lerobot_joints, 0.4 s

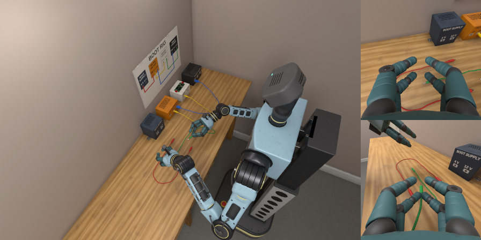R joints -6 19 -24 123 53 -48 54, 429 16 909, 46 82 -35, 87 -50 -2, 14, tips 19 -15 131, 19 15 131, -19 8 131, -19 -7 131. L joints -3 35 -2 134 30 -71 103, 501 231 953, 76 -21 -61, -26 -97 0, 15, tips 19 16 131, 19 -15 131, -19 -16 131, -19 16 131. Torso joints 686. Base. Camera 103 587 1945, 34 -48 -80, -87 -48 -8
{"right_j1.pos": -5.7, "right_j2.pos": 18.9, "right_j3.pos": -23.8, "right_j4.pos": 123.3, "right_j5.pos": 52.5, "right_j6.pos": -48.5, "right_j7.pos": 53.8, "right_grip.pos": 13, "right_thumb_x.pos": 18.6, "right_thumb_y.pos": -15.3, "right_thumb_z.pos": 131.1, "right_index_x.pos": 18.6, "right_index_y.pos": 15.2, "right_index_z.pos": 131.2, "right_middle_x.pos": -18.6, "right_middle_y.pos": 7.6, "right_middle_z.pos": 131.1, "right_ring_x.pos": -18.6, "right_ring_y.pos": -6.6, "right_ring_z.pos": 131.4, "left_j1.pos": -2.8, "left_j2.pos": 34.6, "left_j3.pos": -1.7, "left_j4.pos": 134.3, "left_j5.pos": 30.1, "left_j6.pos": -70.8, "left_j7.pos": 102.7, "left_grip.pos": 14, "left_thumb_x.pos": 18.6, "left_thumb_y.pos": 15.9, "left_thumb_z.pos": 131.2, "left_index_x.pos": 18.6, "left_index_y.pos": -15.5, "left_index_z.pos": 130.7, "left_middle_x.pos": -18.6, "left_middle_y.pos": -16.2, "left_middle_z.pos": 131.2, "left_ring_x.pos": -18.6, "left_ring_y.pos": 15.8, "left_ring_z.pos": 130.9, "t1.pos": 686.4, "forward.pos": 0.0, "left.pos": 0.0, "turn_left.pos": 0.0}

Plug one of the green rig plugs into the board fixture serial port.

{"right_j1.pos": -12.3, "right_j2.pos": 21.0, "right_j3.pos": -10.3, "right_j4.pos": 127.7, "right_j5.pos": 46.1, "right_j6.pos": -47.1, "right_j7.pos": 63.0, "right_grip.pos": 13, "right_thumb_x.pos": 18.6, "right_thumb_y.pos": -15.2, "right_thumb_z.pos": 131.2, "right_index_x.pos": 18.6, "right_index_y.pos": 15.0, "right_index_z.pos": 131.5, "right_middle_x.pos": -18.6, "right_middle_y.pos": -1.5, "right_middle_z.pos": 126.9, "right_ring_x.pos": -18.6, "right_ring_y.pos": 3.2, "right_ring_z.pos": 127.0, "left_j1.pos": -2.8, "left_j2.pos": 34.5, "left_j3.pos": -1.8, "left_j4.pos": 134.3, "left_j5.pos": 29.9, "left_j6.pos": -70.8, "left_j7.pos": 102.7, "left_grip.pos": 14, "left_thumb_x.pos": 18.6, "left_thumb_y.pos": 16.0, "left_thumb_z.pos": 131.2, "left_index_x.pos": 18.6, "left_index_y.pos": -15.5, "left_index_z.pos": 130.6, "left_middle_x.pos": -18.6, "left_middle_y.pos": -16.6, "left_middle_z.pos": 131.3, "left_ring_x.pos": -18.6, "left_ring_y.pos": 15.7, "left_ring_z.pos": 130.9, "t1.pos": 686.4, "forward.pos": 0.2, "left.pos": 0.0, "turn_left.pos": 0.0}
